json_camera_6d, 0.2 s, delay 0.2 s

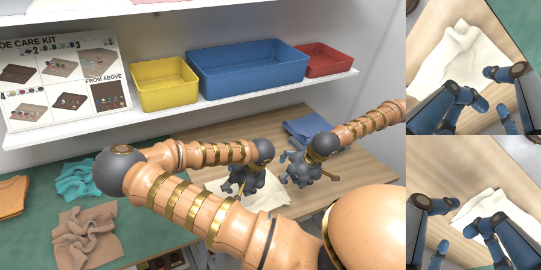R 364 182 1065, -9 54 83, -96 17 -22, 53, tips 0 -47 179, -11 0 154, 0 26 179, -90 0 179. L 141 203 1005, -11 55 83, -94 22 -27, 37, tips 0 37 179, -21 0 142, 0 -19 179, -85 0 179. Base. Camera 920, 1 -77 -64
{"right": {"position": [0.364, 0.182, 1.065], "rotation": [0.264, 0.821, -0.506, -0.960, 0.175, -0.217], "gripper": 0.053, "thumb": [0.000, -0.047, 0.179], "index": [-0.011, 0.000, 0.154], "middle": [0.000, 0.026, 0.179], "ring": [-0.090, 0.000, 0.179]}, "left": {"position": [0.141, 0.203, 1.005], "rotation": [0.326, 0.807, -0.493, -0.939, 0.215, -0.268], "gripper": 0.037, "thumb": [0.000, 0.037, 0.179], "index": [-0.021, 0.000, 0.142], "middle": [0.000, -0.019, 0.179], "ring": [-0.085, 0.000, 0.179]}, "base": [0.000, 0.000, 0.000]}

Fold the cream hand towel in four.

{"right": {"position": [0.364, 0.182, 1.065], "rotation": [0.264, 0.821, -0.506, -0.960, 0.175, -0.217], "gripper": 0.064, "thumb": [0.000, -0.047, 0.179], "index": [0.009, 0.000, 0.171], "middle": [0.000, 0.038, 0.178], "ring": [-0.090, 0.000, 0.179]}, "left": {"position": [0.141, 0.204, 1.005], "rotation": [0.326, 0.807, -0.493, -0.939, 0.216, -0.267], "gripper": 0.037, "thumb": [0.000, 0.037, 0.179], "index": [-0.020, 0.000, 0.143], "middle": [0.000, -0.020, 0.179], "ring": [-0.085, 0.000, 0.179]}, "base": [0.000, 0.000, 0.000]}
